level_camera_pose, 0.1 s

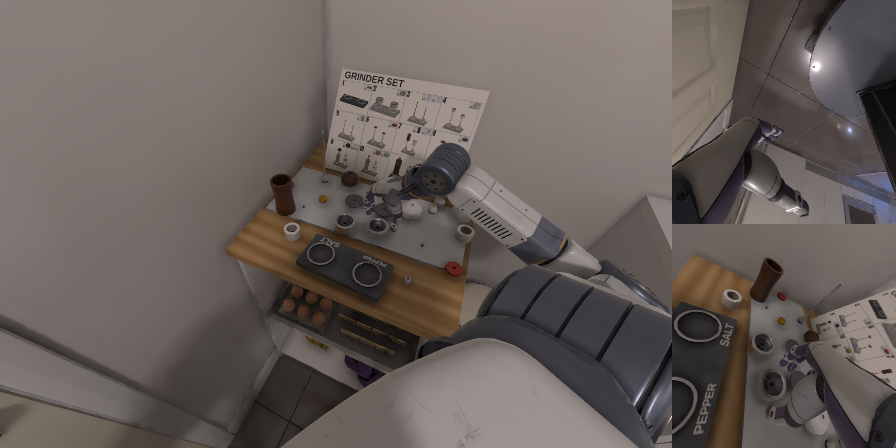R 114 484 471, 1 100 -1, -60 1 80, 63, tips 15 10 125, 24 87 126, 6 88 125, -10 40 65, -21 39 59. L -213 831 -156, 57 21 -80, 48 -87 12, 96, tips 15 12 123, 21 -106 124, 4 -106 125, -13 -107 122, -28 -104 102. Base. Head -37 47. Camera 1413, 0 73 68, 100 0 0
R529621368501600499440501580063t500500500i500500500m500500500r500500500l500500500 L447708211557521420548413512096t500500500i500500500m500500500r500500500l500500500 B500500500 E500500

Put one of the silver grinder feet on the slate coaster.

R527622370500600500440500580070t500494500i500502500m501501500r500500501
